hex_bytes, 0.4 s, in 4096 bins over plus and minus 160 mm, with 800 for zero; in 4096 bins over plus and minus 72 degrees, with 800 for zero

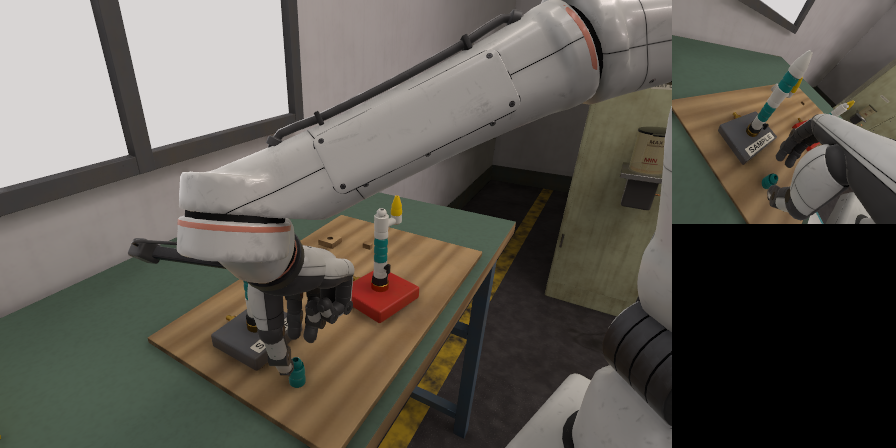R -67 390 432, 1 100 0, 26 0 97, 43, tips 21 34 176, 33 99 178, 9 99 178, -14 57 94, -30 56 84. Camera 1290, -1 43 90, 100 2 0

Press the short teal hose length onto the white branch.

7E87CF930800800800B027FF80F8078007F38008007F3800800800800800800800
